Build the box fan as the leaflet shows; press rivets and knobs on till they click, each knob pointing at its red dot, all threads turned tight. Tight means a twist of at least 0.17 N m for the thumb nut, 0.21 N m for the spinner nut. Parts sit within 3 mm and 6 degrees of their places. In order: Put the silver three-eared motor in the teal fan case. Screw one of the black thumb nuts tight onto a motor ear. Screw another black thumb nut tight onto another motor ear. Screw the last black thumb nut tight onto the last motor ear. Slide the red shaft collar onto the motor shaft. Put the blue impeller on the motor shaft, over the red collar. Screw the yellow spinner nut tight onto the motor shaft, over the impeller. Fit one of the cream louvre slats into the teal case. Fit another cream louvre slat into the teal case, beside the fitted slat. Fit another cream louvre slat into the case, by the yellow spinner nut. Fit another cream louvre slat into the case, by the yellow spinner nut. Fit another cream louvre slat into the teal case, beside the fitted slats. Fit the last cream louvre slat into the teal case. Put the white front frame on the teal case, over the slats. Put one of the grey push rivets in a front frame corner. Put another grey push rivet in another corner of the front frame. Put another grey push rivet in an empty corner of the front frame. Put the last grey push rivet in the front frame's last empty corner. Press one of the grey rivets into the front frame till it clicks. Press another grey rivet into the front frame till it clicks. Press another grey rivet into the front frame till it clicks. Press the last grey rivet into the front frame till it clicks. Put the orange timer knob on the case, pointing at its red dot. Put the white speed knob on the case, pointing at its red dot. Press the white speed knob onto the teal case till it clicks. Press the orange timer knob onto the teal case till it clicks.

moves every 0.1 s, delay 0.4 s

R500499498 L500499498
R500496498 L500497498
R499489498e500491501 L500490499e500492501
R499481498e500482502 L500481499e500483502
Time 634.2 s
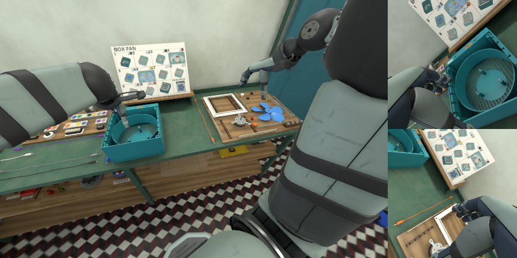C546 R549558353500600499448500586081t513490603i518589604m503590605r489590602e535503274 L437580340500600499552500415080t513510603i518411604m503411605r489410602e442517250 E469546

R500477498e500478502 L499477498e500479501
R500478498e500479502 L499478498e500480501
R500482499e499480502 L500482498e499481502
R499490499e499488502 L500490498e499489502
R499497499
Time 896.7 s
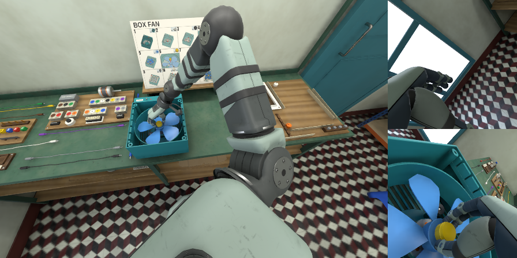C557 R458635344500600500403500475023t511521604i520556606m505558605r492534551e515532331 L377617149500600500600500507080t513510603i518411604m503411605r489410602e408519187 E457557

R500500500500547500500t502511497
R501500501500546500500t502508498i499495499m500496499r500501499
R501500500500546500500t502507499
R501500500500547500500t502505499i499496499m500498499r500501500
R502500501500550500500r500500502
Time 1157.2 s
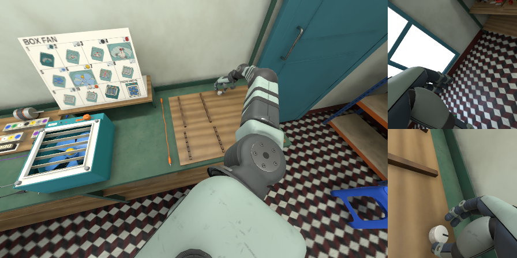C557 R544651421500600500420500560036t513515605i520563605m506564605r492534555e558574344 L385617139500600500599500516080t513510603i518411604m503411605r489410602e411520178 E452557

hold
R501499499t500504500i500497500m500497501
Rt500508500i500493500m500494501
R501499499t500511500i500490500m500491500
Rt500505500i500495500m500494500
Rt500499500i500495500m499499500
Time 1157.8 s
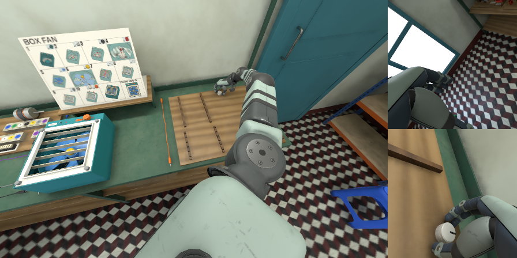C557 R544654421500600500420500560036t513515605i520563605m506564605r492534555e558578344 L385617139500600500599500515080t513510603i518411604m503411605r489410602e411520178 E452557

Rt500505498i499499499m499498499
Rt501512497i499497499m499495498r500500498
R500498499t501515496i499497499m500494498
R500490499t501510497m500495498r500500498
R499482498t500509498i499495499r500500498
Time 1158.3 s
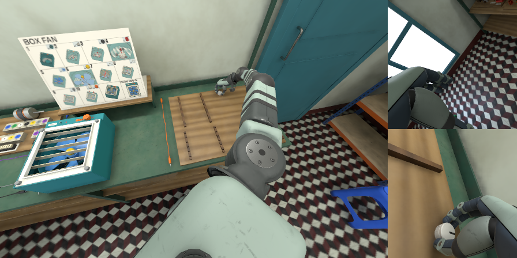C557 R544654421500600500420500560024t513521605i521556605m506558606r492534555e558578344 L385617139500600500599500516080t513510603i518411604m503411605r489410602e411520179 E452557

R495477495500500500500m500494498r500500498
R492475491r500500498
R484477483
R474481473t500511497r500500498
R469482467500501500500r500500498
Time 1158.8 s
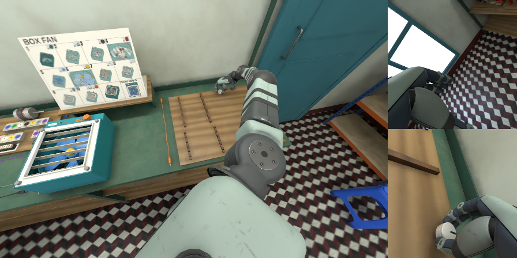C557 R544650421500600500420500560021t513523604i520556605m505558605r492534553e558574344 L385617139500600500599500515080t513510603i518411604m503411605r489410602e411520178 E452557

R466483463t501513497i499495499m500494498e478452490
R465485462t501514496i499494498m500493497r500501498e478457487
R465485461499501499500e476462486
R464485462r500501498
R464485462
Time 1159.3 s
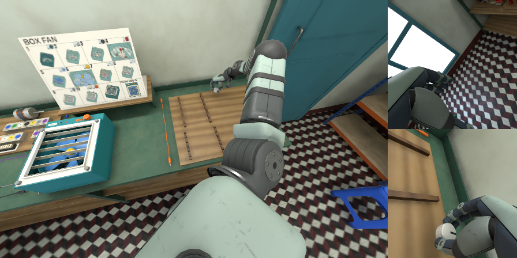C557 R533640410500600501420499560021t512523604i520555605m505557605r492534550e551550343 L385617139500600500599500516080t513510603i518411604m503411605r489410602e411520178 E452557

R463486462
R463485463
R464485463500501501500
R464485463
R464485463499500500500
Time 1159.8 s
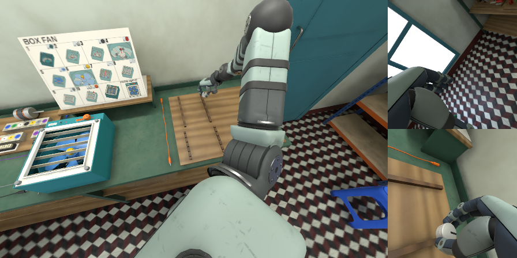C557 R513631390501600500421500561020t512523604i520555605m505557605r492536547e539529335 L385617139500600500599500516080t513510603i518411604m503411605r489410602e412520179 E452557

R464485463499500500500
R464485463
R464485463
R467486466
R474489473500501500500
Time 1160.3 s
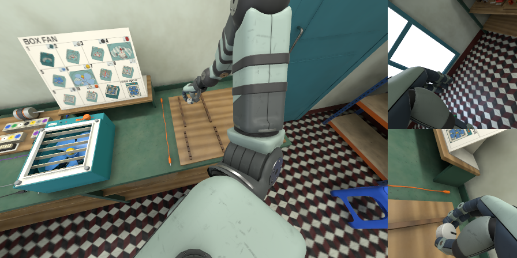C557 R493623370500600500422500562020t512523604i520555605m505557605r492536547e526516323 L385617139500600500599500516080t513510603i518411604m503411605r489410602e412520179 E452557

R483493482
R493496492
hold
hold
hold
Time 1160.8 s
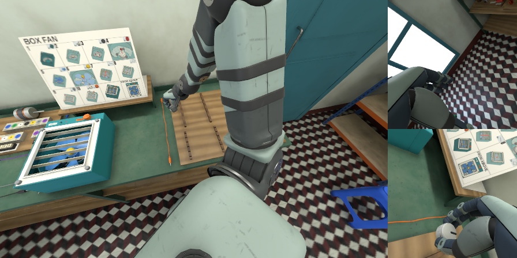C557 R475616352500600500422500563020t512523604i520555605m505557605r492536547e513508307 L385617139500600500599500516080t513510603i518411604m503411605r489410602e412520179 E452557

hold
hold
hold
R502500501
hold
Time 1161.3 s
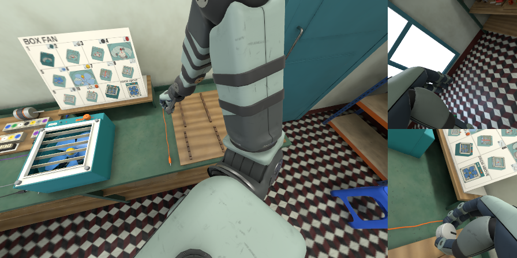C557 R473615350500600500422500563020t512523604i520555605m505557605r492536547e511507304 L385617139500600500599500516080t513510603i518411604m503411605r489410602e412520179 E452557

hold
hold
B502502503
B510510514
B520522529
B529532543
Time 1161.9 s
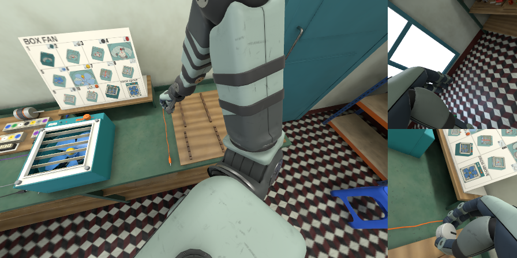C557 R473615350500600500422500563020t512523604i520555605m505557605r492536547e512507305 L385617139500600500599500516080t513510603i518411604m503411605r489410602e412520179 E452557

B534539551
B536541554
B533538551
B527531542
B519521529
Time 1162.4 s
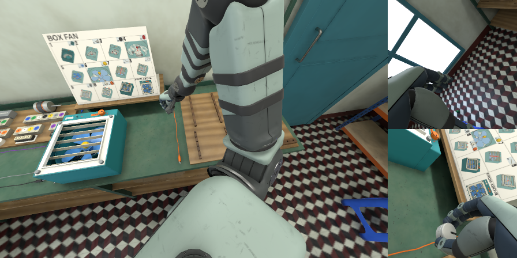C557 R472615350499600500422500563020t512523604i520555605m505557605r492536547e509507304 L384616139499600500599501516080t513510603i518411604m503411605r489410602e409520178 E452557

B508509513
hold
hold
hold
hold
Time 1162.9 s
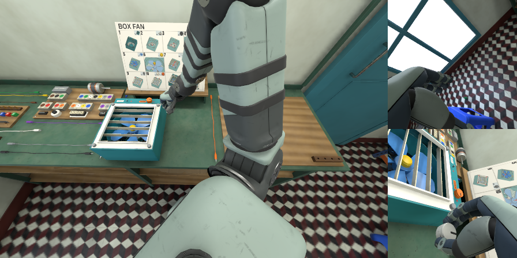C557 R474615350501600501422500563020t512523604i520555605m505557605r492536547e515507305 L386618139500600501599500515080t513510603i518411604m503411605r489410602e415519179 E453557

hold
hold
hold
hold
hold
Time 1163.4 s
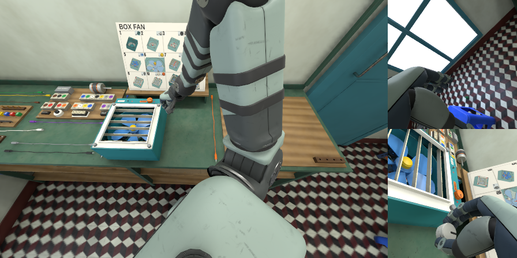C557 R472615350500600500422500563020t512523604i520555605m505557605r492536547e511507305 L384617139500600500599500516080t513510603i518411604m503411605r489410602e411520179 E452557

R485500504
R468500508
R457499511
R452499512
R451499512
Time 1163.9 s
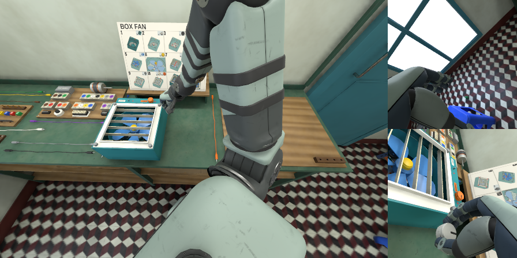C557 R473615350500600500422500563020t512523604i520555605m505557605r492536547e511507305 L385617139500600500599500516080t513510603i518411604m503411605r489410602e412520179 E452557

R452499513
R452499514
R452499516
R454499521
R457498526500499501500t500513496m500493498r500501500
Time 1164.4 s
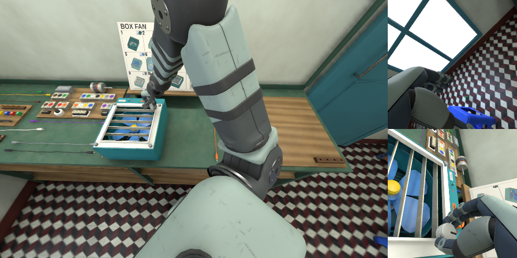C557 R450615356501600500422500563020t512523604i520555605m505557605r492536547e498514305 L385617139500600500599500515080t513510603i518411604m503411605r489410602e412520179 E452557

R461498531
R467500532
R479508523
R490515511
R497510503
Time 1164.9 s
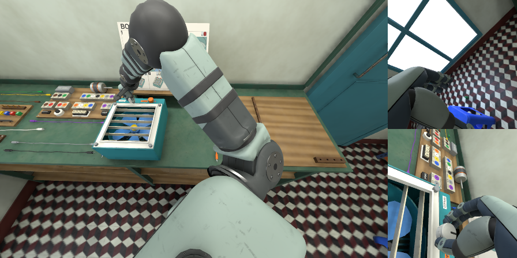C557 R424614367501600500422501563020t512523604i520555605m505557605r492536547e487527311 L385617139500600500599500516080t513510603i518411604m503411605r489410602e412520179 E452557

R501502500
R502499500
hold
R502500501
R503501503500498500500
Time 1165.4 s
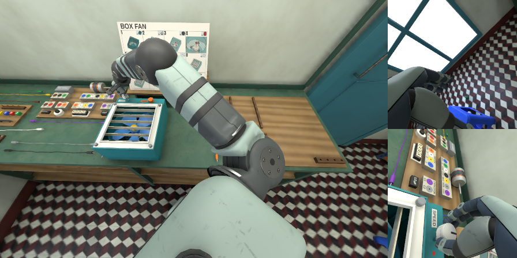C557 R413619377500600500422500563020t511523604i520555605m505558605r492536547e482541318 L385617139500600500599500516080t513510603i518411604m503411605r489410602e413519178 E452557

R505501506500496500500
R504500505500497500500
hold
hold
hold
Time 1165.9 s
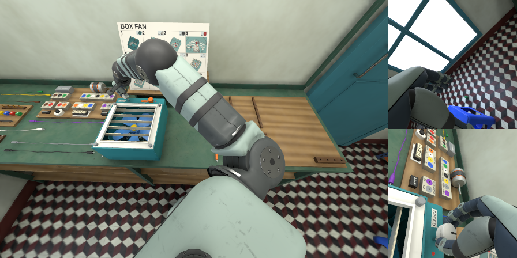C557 R413620377500600500421500562020t511523604i520555605m505558605r492536547e482541319 L385617139500600500599500516080t513510603i518411604m503411605r489410602e412520179 E452557

R501504498
R502508498
R502511498
R501511499
R501511500
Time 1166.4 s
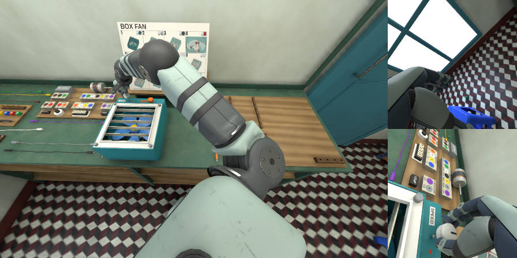C557 R414620379500600500420500559020t511523604i520555605m505558605r492536547e482542320 L385617139500600500599500516080t513510603i518411604m503411605r489410602e412520179 E452557

R501510500t502513496m500493498
hold
R502501500
hold
hold
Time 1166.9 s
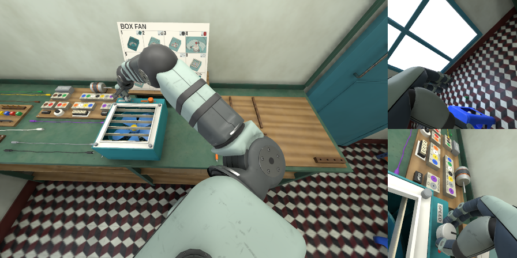C557 R414625378500600500420500559020t511523604i520555605m505558605r492536547e481545320 L385617139500600500599500516080t513510603i518411604m503411605r489410602e412520179 E452557

Rt501510498i500496499m500495499
R501501500499499500500t500503500i500499500m500498500
Rt500499500i500501500m500501500
R502501499500499500500
Ri500501500m500501500
Rt500499500i500501500m500501500
R502499500500499500500t500497500i500503500m500503500
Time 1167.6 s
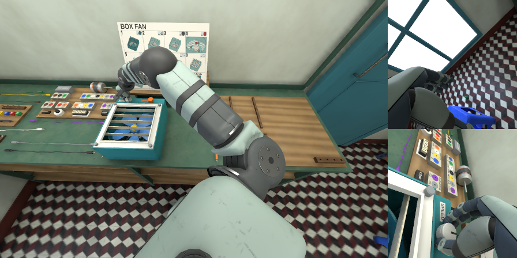C557 R414627378500600500419500559021t512522604i520555605m505558605r492536547e481546321 L385617139500600500599500516080t513510603i518411604m503411605r489410602e412520179 E452557

R502499500500495500500t500493500i500506500m500506500r500499502
R501499501500478500500t501494500i500506500m500505500r500499504
R501499500500462501500t501496500m500502500r500499504
R502500501500462501500r500499505
R503500501500470500500r500499504
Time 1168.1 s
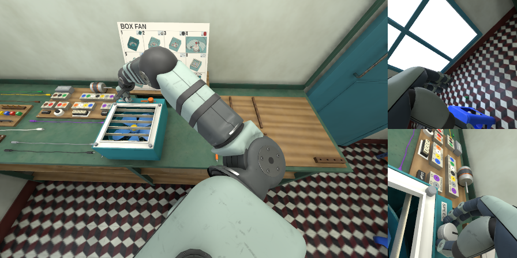C557 R414627378500600500418500558025t512521604i520557605m505560605r492536547e481546321 L385617139500600500599500515080t513510603i518411604m503411605r489410602e412519179 E452557

R502499499500474500500i500501500r500499504e511545517
R501498499501476500500e504552509
R503498501500483501500
R505499503500489501500e494522495
R504499499500491500500e493501494
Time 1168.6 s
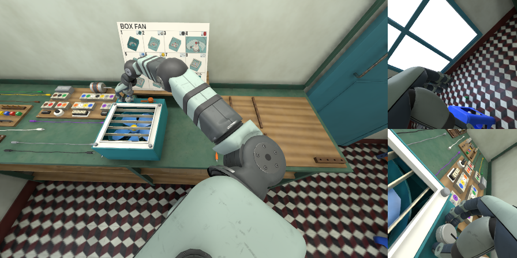C557 R413627378500600500400500508036t512515604i520563605m505564605r492535553e487560332 L385617139500600500599500515080t513510603i518411604m503411605r489410602e412519178 E452557

R503498495500494500500e495494496 Le499500502
hold
hold
hold
hold
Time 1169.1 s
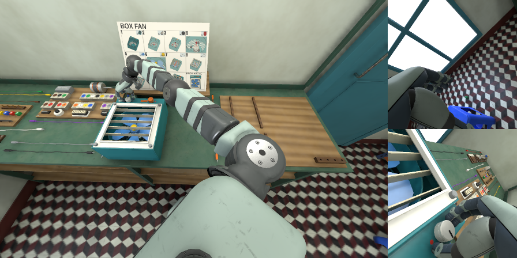C557 R414626379500600500403500477036t512515604i520564605m505564605r492534555e487574333 L385616139500600500599500515080t513510603i518411604m503411605r489410602e413519179 E452557

hold
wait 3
R503498499500503500500t500504500i500497500m500496500
R503497500500506500500t500507500i500494500m500492500
R504497500t500510500i500490500m500490500
Rt500509500i500490500m500495500
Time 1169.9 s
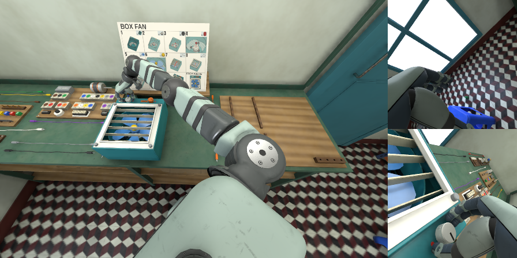C557 R414627378500600500403500475036t512515604i520564605m505564605r492534555e486574332 L385617139500600500599500516080t513510603i518411604m503411605r489410602e412520178 E452557

Rt500500501i500496500m500500499
Rt500501500i499501500m500497499
Rt501507498i499499499m500494498r500500499
Rt501509497i499498499r500500497
hold
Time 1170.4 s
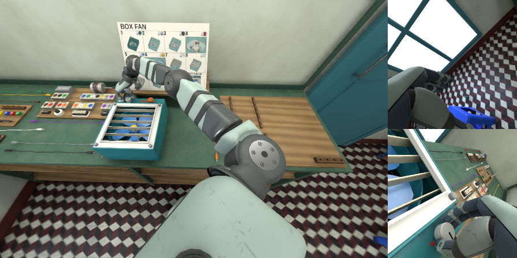C557 R414627378500600500402500480023t512522605i520556605m505558606r492534555e489568335 L385617139500600500599500516080t513510603i518411604m503411605r489410602e412520178 E452557

Rt501509498i500495499m500493498
Rr500500498
Rr500500498
R503499498t501510498i499496499r500500498
R504499498r500500498
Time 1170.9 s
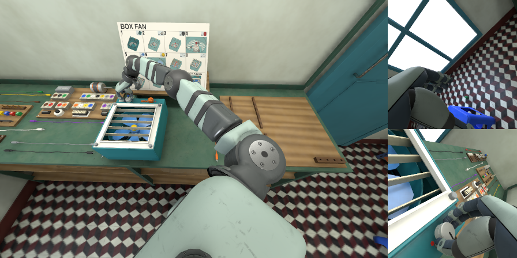C557 R414627378500600500402500480022t513522604i520556605m505557605r492534553e489568335 L385617139500600500599500516080t513510603i518411604m503411605r489410602e412520178 E452557

Rt501511497i499496499r500500498
Rt502512497i499495499m499492497r500501498
Rm499491497r500501498
Ri499494499
R503499499500507500500r500501499
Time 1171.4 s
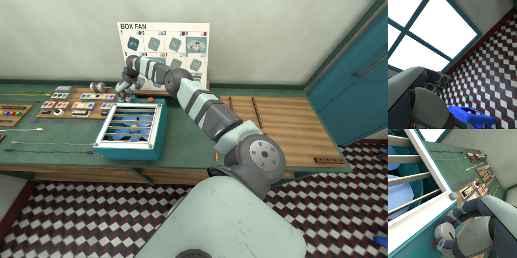C557 R414627378500600500402500480021t512522604i520556605m506557606r492534550e490567335 L385617139500600500599500515080t513510603i518411604m503411605r489410602e412520178 E452557

R502499499500518500500r500501499
R503498499500525500500
R503498499500527501500
R503499499500528501500
R503499499499528500500e502490498
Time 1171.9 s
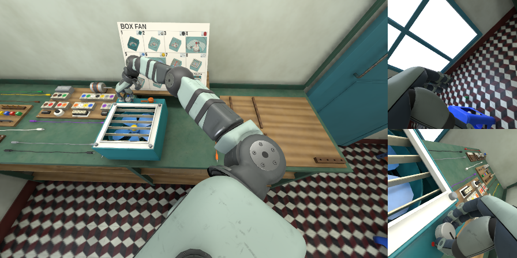C557 R414627378500600500401500484021t513523604i520556605m504557606r492535548e491565335 L385617139500600500599500516080t513510603i518411604m503411605r489410602e412520178 E452557

R503499499499527500500
R503499499500527500500
R503499499500522500500
R503499499500511500500
Rt500511497i499493498
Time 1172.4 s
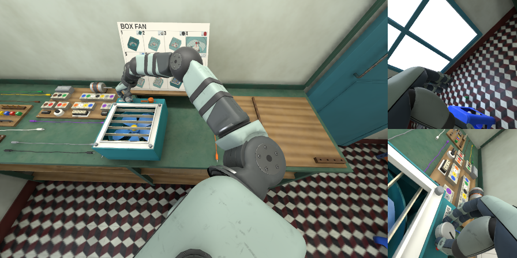C557 R414626378499600500405499533021t513523604i520556606m504557606r492536547e496553336 L385617139500600500599500516080t513510603i518411604m503411605r489410602e412520178 E452557

hold
hold
Rt500505499i500496499m500495499
R503500499t501500500i500500501m500499500
Rt500499500i500501500m500501500
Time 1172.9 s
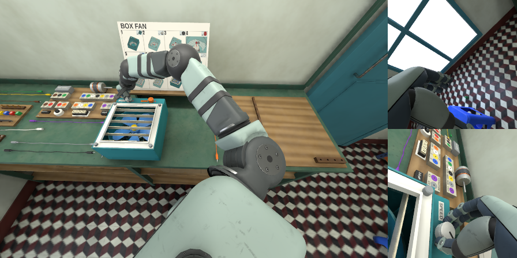C557 R415626378499600501419499559020t513523604i520556606m504557606r492536547e494551334 L385617139500600500599500516080t513510603i518411604m503411605r489410602e413519178 E452557

R502500499499499499500t500499500
Rt500499500i499500499m500500499
R502500500500499500500t500498500i500501500m500500499
Rt500495500i500505500m500504499
R502499500500495500500t500494500i500507499m500506499r500499504
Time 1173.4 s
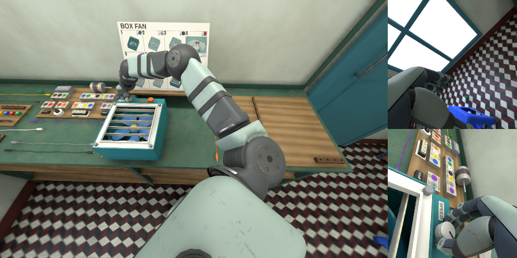C557 R415626378499600501419499559023t513523604i520558606m504559607r492536547e494551334 L385617139500600500599500515080t513510603i518411604m503411605r489410602e413519178 E452557

R502499500500479500500t500495500i500505499m501505499
R502499500500463500500i500502500m501502500r500499504
R502499501500456501500t500498500m501499500r500499504
R501500500500457501500i500499500r500499504
R502500499501473500500r500499504
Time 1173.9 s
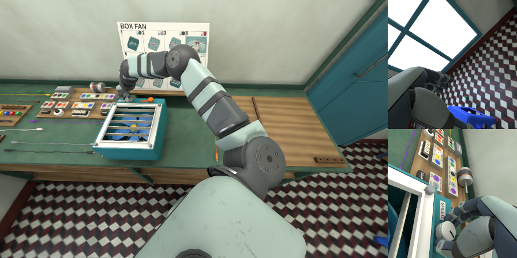C557 R415626378500600500417500555031t513519604i520562606m504563605r492536548e494551334 L385617139500600500599500516080t513510603i518411604m503411605r489410602e412520179 E452557

hold
R502498499500499500500
hold
hold
hold
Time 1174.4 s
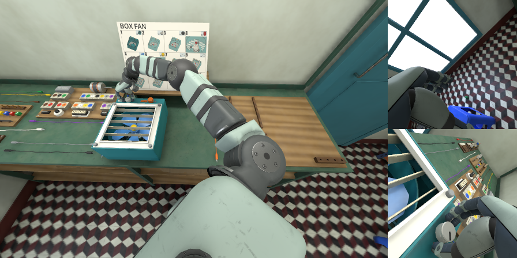C557 R414627378500600500400500491036t513515604i520564605m505564605r492534554e493561336 L385617139500600500599500516080t513510603i518411604m503411605r489410602e412519178 E452557

hold
hold
R501500499
hold
hold
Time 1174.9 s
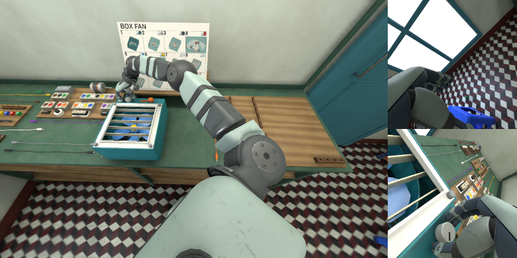C557 R414626378500600500400500490036t513515604i520564605m506564605r492534555e492562336 L385617139500600500599500516080t513510603i518411604m503411605r489410602e412520179 E452557

hold
Rt500503500i500497500m500497500
Rt500507500i500494500m500493500
Rt500510500i500490500m500490500
R502499500t500503500i500497500m500497500
Rt500504499i499499500m500499499r500500499
Rt500508498i499499499m500497498r500500497
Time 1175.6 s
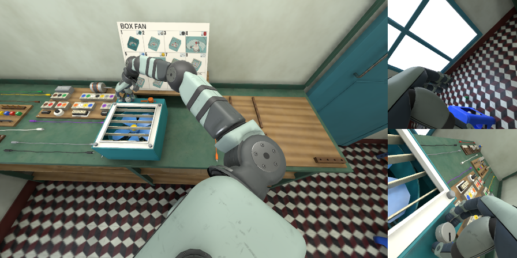C557 R414627378500600500400500490034t513516604i520562605m505563605r492534555e492562336 L385617139500600500599500516080t513510603i518411604m503411605r489410602e412520179 E452557

Rt501511497i499496499m499495498
hold
Rt500506499m500494499r500500498
Rr500500498
R502499499500502501500r500500498
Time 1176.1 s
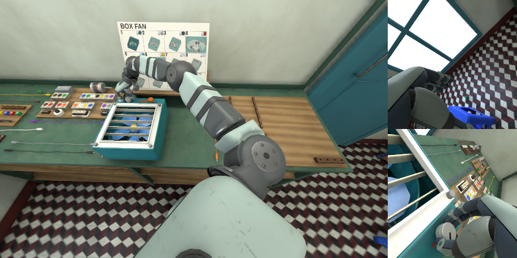C557 R414627378500600500400500490022t513523604i519557605m506558605r492534554e492562336 L385617139500600500599500516080t513510603i518411604m503411605r489410602e412520179 E452557

R502499499499513501500r500500498
R502499500499525500500
R501499500500531500500m500496498r500500498
R501499499500532500500
R501499499500532500500
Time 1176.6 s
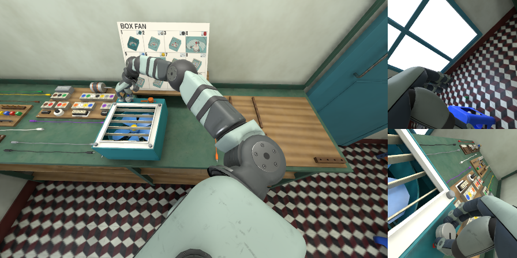C557 R414627378500600500400500494022t513522604i519556605m506557605r492534551e493562336 L385617139500600500599500516080t513510603i518411604m503411605r489410602e412520179 E452557

R501499500500530500500r500501499e493496494
R502499500500519500500
hold
hold
Rt500505499i500498500m500496500r500501499
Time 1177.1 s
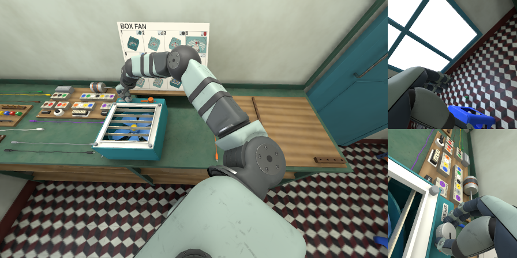C557 R414627378500600500413500550022t513523604i519556605m506558605r492534549e494552335 L385617139500600500599500516080t513510603i518411604m503411605r489410602e412520179 E452557

R502500500500499500500t500502500i500499500m500499500r500500499
Rt500499500i500501500m500500499r500499500
Rm500500499r500499501
Rt500499500i500501500m500501500
R502498499t500499500i500501500m500501500
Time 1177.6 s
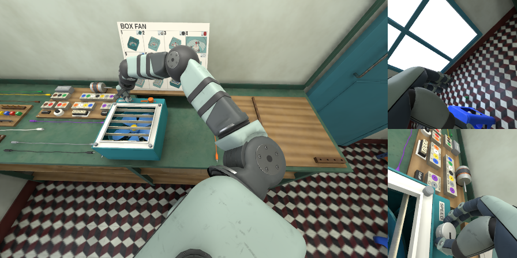C557 R414626378500600500419500559022t513523604i520557605m506558605r492535548e494551334 L385617139500600500599500516080t513510603i518411604m503411605r489410602e412520179 E452557

R502490499t500497500i500503500m500503500
R501483498t500494500i500506500m500505500r500500502
R501483489i500505500r500500504
R502488477501500501500i500503500m499502500r500499505
R502492466501499502500r500500505
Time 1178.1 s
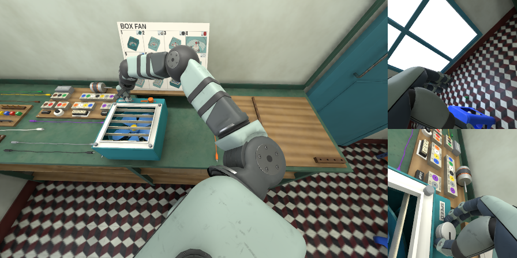C557 R414626378500600500419500558026t513521604i520559605m506560605r492534548e494551334 L385617139500600500599500516080t513510603i518411604m503411605r489410602e412520179 E452557

R502493464501498502500
R504489485503496504500r500500502
R505487510504495505500
R504492515502497504500t499499500
R503497507
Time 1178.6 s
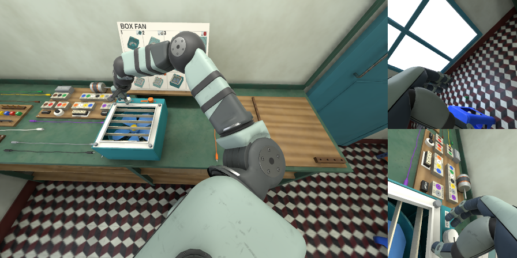C557 R414619367498600501418498558036t513516604i520564605m505564605r492534554e497544333 L385617139500600500599500516080t513510603i518411604m503411605r489410602e412520179 E452557

hold
hold
hold
hold
Rt504502500i500503500
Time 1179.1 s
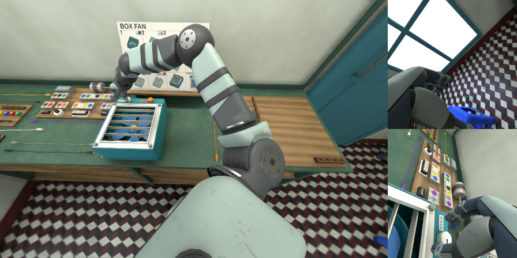C557 R415616368492600505416491553036t513515604i520564605m505564605r492534555e502541334 L385617139500600500599500515080t513510603i518411604m503411605r489410602e412519178 E452557

R501500500t525514498i501517499m500510502r500499506
Rt542532488i502536493m500533501r499507528
Rt541549474i502547482m499550491r496541545
Rt519556463i502540478m499552480r494579528
Rt496546466i501521485r495579503
